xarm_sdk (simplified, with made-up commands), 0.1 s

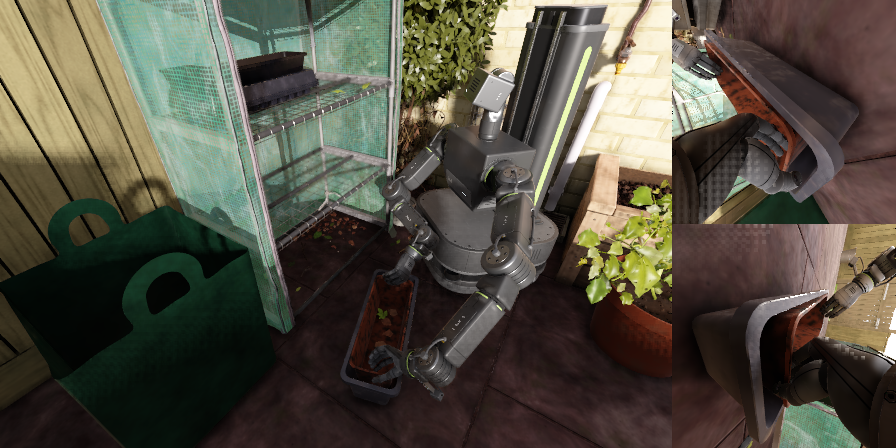R 426 170 127, 67 -31 -68, 32 94 -12, 0, tips 13 35 104, 17 47 105, 4 44 105, -10 39 102, -23 43 92. L 564 507 130, 81 -2 -59, 25 92 31, 29, tips 12 -18 104, 18 -59 105, 3 -61 105, -10 -60 102, -23 -62 91. Camera 714 973 962, -11 -81 -57, -99 16 -4
right.set_servo_cartesian([425.8, 170.3, 126.9, -169.9, 46.6, 168.6])
right.set_gripper_position(0)
right.move_thumb(12.9, 34.8, 103.6)
right.move_index(17.5, 47.2, 104.6)
right.move_middle(4.4, 43.8, 105.3)
right.move_ring(-10.2, 39.2, 101.6)
right.move_little(-23.1, 43.1, 92.2)
left.set_servo_cartesian([564.1, 506.6, 129.6, 152.3, 48.0, 143.3])
left.set_gripper_position(309)
left.move_thumb(12.4, -18.1, 104.5)
left.move_index(18.0, -59.4, 105.3)
left.move_middle(3.3, -60.6, 105.0)
left.move_ring(-10.4, -60.3, 102.3)
left.move_little(-22.9, -61.6, 91.5)

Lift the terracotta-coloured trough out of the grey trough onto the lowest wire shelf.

right.set_servo_cartesian([425.7, 170.6, 127.2, -169.8, 46.6, 168.7])
right.move_thumb(9.7, 49.8, 96.8)
right.move_index(16.7, 39.1, 101.7)
right.move_middle(4.3, 37.2, 101.7)
right.move_ring(-9.6, 38.4, 101.5)
right.move_little(-23.0, 43.1, 92.2)
left.set_servo_cartesian([562.9, 504.0, 123.2, 154.0, 48.8, 143.2])
left.set_gripper_position(102)
left.move_thumb(13.4, -33.1, 100.5)
left.move_index(17.0, -49.4, 103.3)
left.move_middle(3.3, -53.6, 104.0)
left.move_ring(-10.5, -59.3, 102.4)
left.move_little(-22.8, -61.2, 91.5)
